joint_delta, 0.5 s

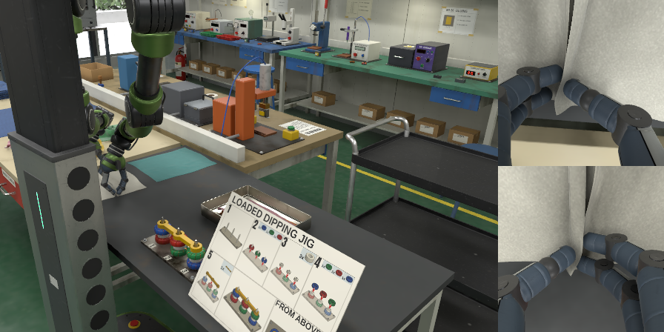R joints -67 28 40 38 -84 63, 213 255 17, 0 -2 -100, 100 -10 0, 2, tips 0 -14 144, 12 10 145, -12 2 146. L joints 46 -8 87 -31 -104 -53, 235 457 17, 1 0 -100, -99 10 -1, 5, tips 0 -7 142, 12 -24 146, -12 -34 146. Torso joints 755. Base. Camera -626 -1132 814, 69 60 -41, 66 -75 2

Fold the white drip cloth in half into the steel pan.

R500489527500488509498t500503499i500499500m500493497 L498497513497489496496t500500500i500502499m500506499 B500500500
